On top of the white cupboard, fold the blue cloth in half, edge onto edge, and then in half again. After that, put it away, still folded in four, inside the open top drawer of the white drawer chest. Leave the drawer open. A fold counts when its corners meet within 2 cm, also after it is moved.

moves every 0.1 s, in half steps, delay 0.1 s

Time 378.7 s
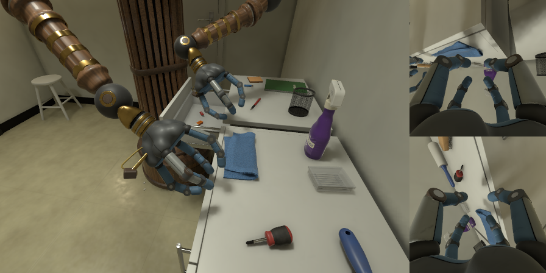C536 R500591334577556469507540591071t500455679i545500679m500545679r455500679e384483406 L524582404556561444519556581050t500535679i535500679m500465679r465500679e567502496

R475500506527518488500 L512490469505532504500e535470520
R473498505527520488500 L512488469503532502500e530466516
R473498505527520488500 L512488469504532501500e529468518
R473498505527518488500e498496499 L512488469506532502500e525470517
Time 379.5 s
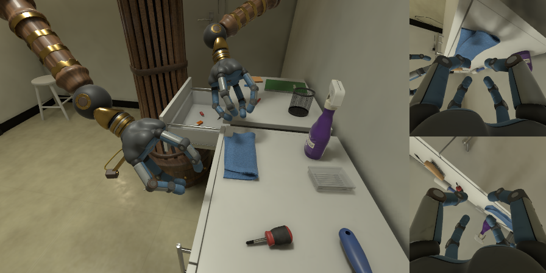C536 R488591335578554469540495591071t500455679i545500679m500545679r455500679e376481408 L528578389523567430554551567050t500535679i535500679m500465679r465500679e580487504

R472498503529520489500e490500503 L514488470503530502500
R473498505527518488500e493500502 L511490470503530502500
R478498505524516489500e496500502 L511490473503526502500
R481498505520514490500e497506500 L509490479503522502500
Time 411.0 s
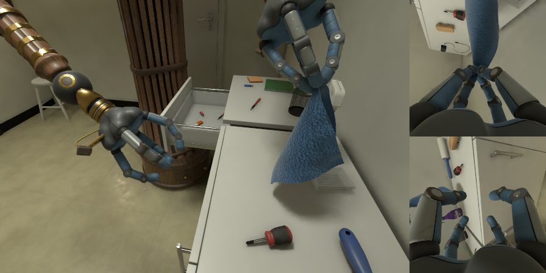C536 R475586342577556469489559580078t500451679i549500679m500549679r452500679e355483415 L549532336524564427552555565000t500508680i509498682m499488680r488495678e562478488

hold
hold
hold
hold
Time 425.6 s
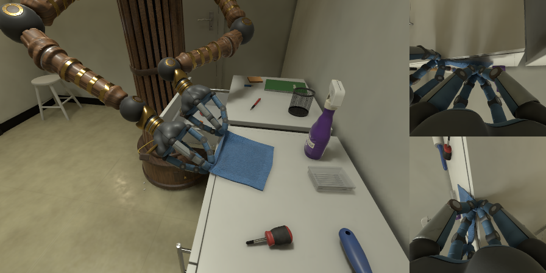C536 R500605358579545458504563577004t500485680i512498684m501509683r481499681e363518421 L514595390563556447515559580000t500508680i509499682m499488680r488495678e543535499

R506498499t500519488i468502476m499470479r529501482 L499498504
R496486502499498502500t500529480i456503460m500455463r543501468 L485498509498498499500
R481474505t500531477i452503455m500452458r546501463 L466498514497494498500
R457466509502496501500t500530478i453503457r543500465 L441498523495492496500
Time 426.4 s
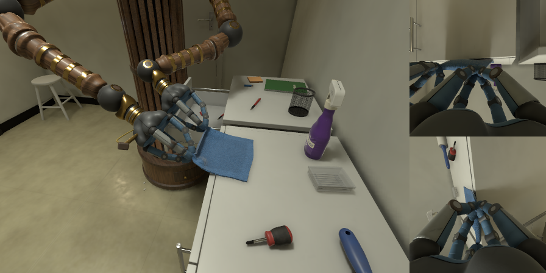C536 R485597361580547463499563578000t500489678i509497681m500506681r487502678e350508423 L495594396569551449512561578000t500508680i509499682m499488680r488495678e529537495

R420472518500492500500 L415490527497494495500e422500482
R436450513 L427468524
R461434510 L447448519497496498500
R510442500500498500500 L494444508
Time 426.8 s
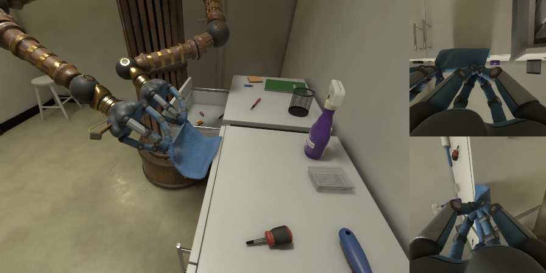C536 R469588365582547466496563578000t500489678i509498681m500506681r487502677e334504433 L477589402572548450512563577000t500508680i509499682m499488680r488495678e515537492

R556462491 L540454498
R582484483 L576476488
R589500481t500527480i456502461m500456463r537498470 L588498485e559492509
R588506482t500524483i459502466m500459468r534498474 L590508487e560494511
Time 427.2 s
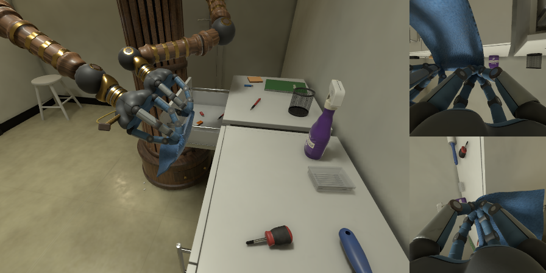C536 R481583363582547468495562578000t500489678i509498681m500506681r487502677e340495425 L487582400573548451511563577000t500508680i509499682m499488680r488495678e521534491

R585504486t500520488i466502474m500466476r527498481 L590508487e556498516
R585504486t500519488i467503475m500467477r526498482 L590508487e555498518
R588504485t500520487i465502474m500466475r528498481 L591508488
R590506487t500515491i472502481m500473482r521498487 L592508486
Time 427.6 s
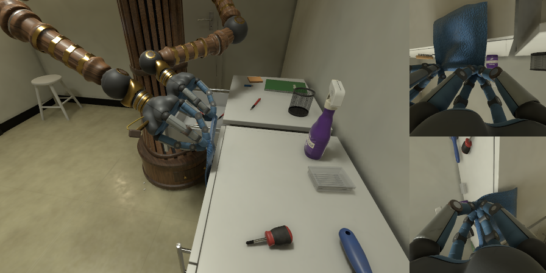C536 R500584358582547468495562578000t500489678i510498681m500506681r487502678e358496416 L507584396573547451511563577000t500508680i509499682m499488680r488495678e534533494

R588504485t500514492i474502482m500475484r519498488 L592508486
R586504484 L592506486
R585504486 L591506488e546490519
R584502487 L588506488e543488516
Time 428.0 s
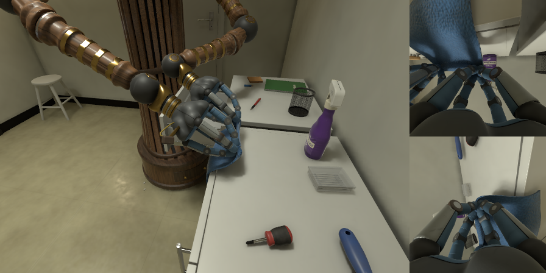C536 R520586354582547468495562578000t500489678i510498681m500507681r487503678e377498410 L527586392573547451511563577000t500508680i509499682m499488680r488495678e546533499

R577502487t500517489i469502478m500470479r524497484 L583506489e536492516
R553508491499502502500t500516490i470502479m500471480r523497485 L559510493502500501500
R525514497499502504500i471502481m500472482r522497486 L531516496503500502500
R496516502501500506500t500518488i467502476m500468477r526497482 L502518501502500504500
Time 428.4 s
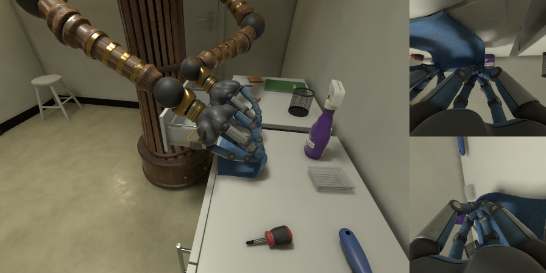C536 R535588351581548467494562578000t500489678i510498681m500507681r487503678e393500408 L542588389573548451511562577000t500508680i509499682m499488680r488495678e554531502

R481512505t500521486i463502472m500463473r530497479 L484514508502500504500
R483506505t500524483i459502467m500459468r534497474 L484506508
Rt500527481i456502463m500456464r537497471
Rt500529478i453502458m500453459r540497467
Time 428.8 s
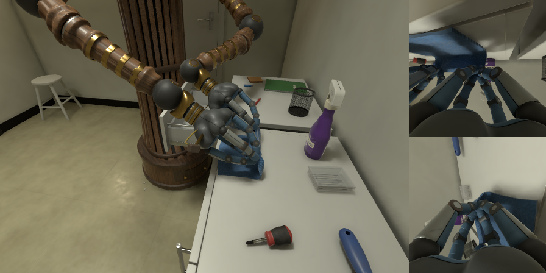C536 R532591352581550468493562578000t500489678i510498681m500506681r487503678e394499408 L539591389572550452510562578000t500508680i509499682m499488680r488495678e553533503

L505500504
hold
hold
R479498504502500504500 L479500507500500503500
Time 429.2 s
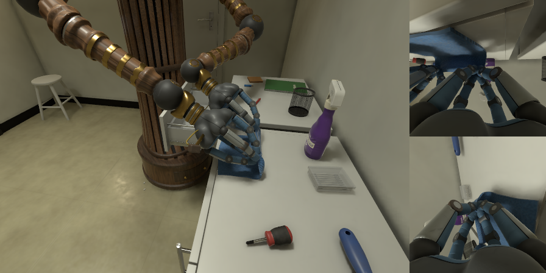C536 R533591352581550468493562578000t500489678i510498681m500506681r487503677e394499408 L540591389572550452509562578000t500508680i509499682m499488680r488495678e553533503

R459500506502500507500 L458502508503498505500
R447500506502498507500 L447504509503498505500
R443504508502498507500 L444504509503498505500e465502480
R445506508502498507500 L446508511505498507500e466500481
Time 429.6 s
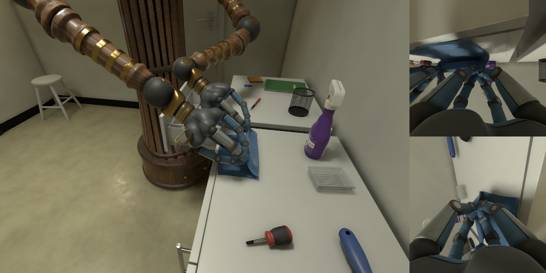C536 R524592353579554469490560579000t500489678i510498681m500506681r487503677e390495407 L531592390570554453507560580000t500508680i509499682m499488680r488495678e549534501

R451510507504498508500 L450510509504498508500
R459512506502500507500 L460514509504498508500
R472510506501500506500 L474512507
R486508504 L487506507502500501500
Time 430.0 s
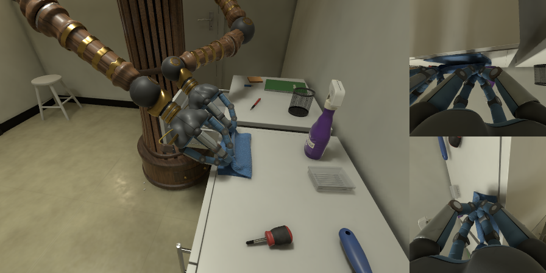C536 R514595354576558471487558580000t500489678i510498681m500506681r488503677e384490407 L521595392568559456503558582000t500508680i509499682m499488680r488495678e543535498

hold
R499498502
R499496502
L503496502
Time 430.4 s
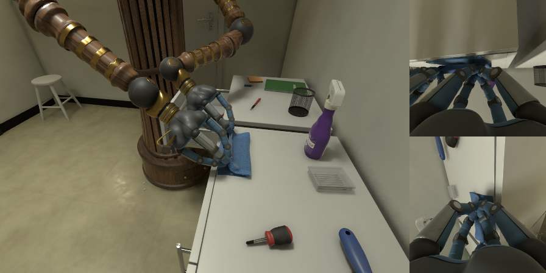C536 R513596354576559471486558580000t500489678i510498681m500506681r488503677e383490407 L519595392568559456503557582000t500508680i509499682m499488680r488495678e541535498

R504494501 L509494502
R510492500 L512492501
R508492499 L510494503
hold
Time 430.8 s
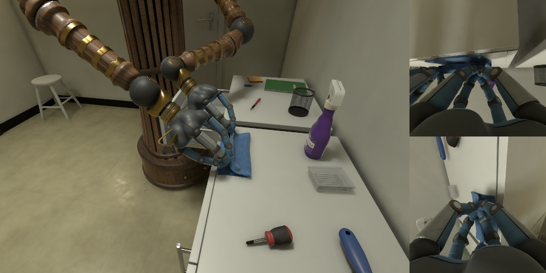C536 R514595354576559471486558580000t500489678i510498681m500506681r488503677e384489407 L521595392568559456503557582000t500508680i509499682m499488680r488495678e542535498

hold
hold
Rt500524482i458502465m500458465r535497472 Lt500470477i457501462m501542466r537504470
Rt500507492i482502483m500483484r515497487 Lt500492492i483501486m501519484r516504487
Rt500484501i514502499m500516499r489497499 Lt500515498i512501495m501489497r489504498
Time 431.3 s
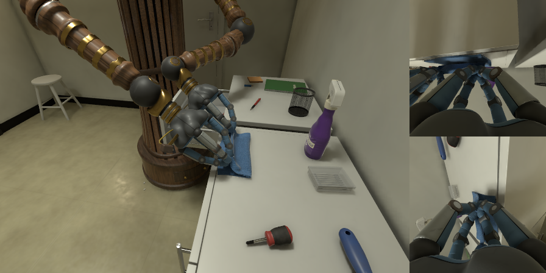C536 R514595354576559471486558581000t500489678i510498681m500506681r487503677e385489407 L521595392568559456503557582001t500508680i509499682m499488680r488495678e542535499

Rt500484501i523502499m500526499r480497502 Lt500522499i522501498m501479500r480504501
Rt500477503m500528500r478497504 Lt500523500i526500499m501475502r478504503
R501498506t500488502m500517501r486499503 Lt500513500i517500501m500484502r486502503
Rt500495501m500506500r496500501 Lt500504500i506500501m500495501r495500501
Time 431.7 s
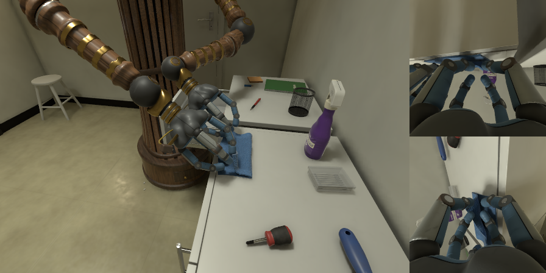C536 R514595354576559471486558580036t500472678i528500679m500527678r471500678e385489407 L521595392568559456503557582038t500530679i527500678m500472678r471500678e543535499

Rt500501500 Lr500500501
Lt500499500r501500500
R500496503r501500500 L500496503t500499500m500501500r501500500
R500494503 L500494503
